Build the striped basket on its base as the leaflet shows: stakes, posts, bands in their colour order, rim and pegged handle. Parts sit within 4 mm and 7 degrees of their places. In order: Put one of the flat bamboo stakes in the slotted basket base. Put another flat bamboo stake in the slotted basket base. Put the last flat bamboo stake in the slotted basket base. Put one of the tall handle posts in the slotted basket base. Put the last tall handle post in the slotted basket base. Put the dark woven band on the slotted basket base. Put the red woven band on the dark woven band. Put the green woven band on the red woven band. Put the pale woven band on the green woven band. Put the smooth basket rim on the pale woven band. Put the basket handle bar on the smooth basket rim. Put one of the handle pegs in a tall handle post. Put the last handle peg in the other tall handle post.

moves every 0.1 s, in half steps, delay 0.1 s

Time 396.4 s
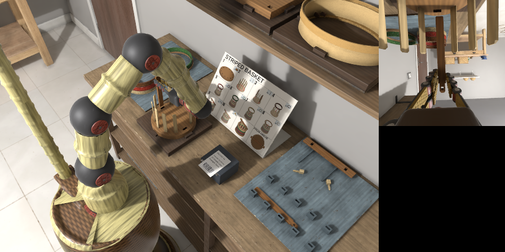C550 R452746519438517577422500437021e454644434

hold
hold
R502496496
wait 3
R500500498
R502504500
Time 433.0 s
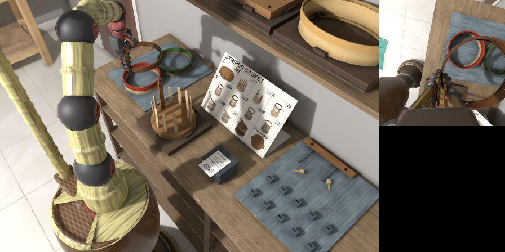C550 R414745544500600501559499581005e409633447

R556458399
R559474395
R561488393
R563496393
R565500393
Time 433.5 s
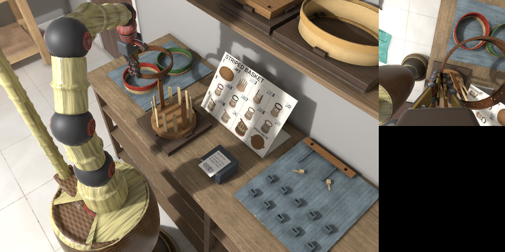C550 R429735518500600501559499581005e411624422

R563500395
R560500401
R552500412
R539498434
R524498459
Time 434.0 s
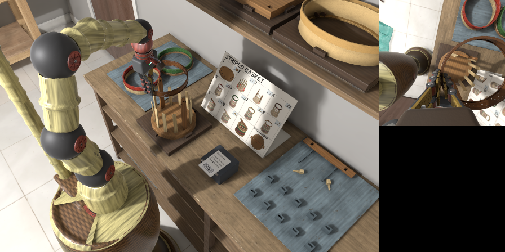C550 R445736491499600501559499581005e409622404

R511500479
R504500492
hold
hold
R500496496
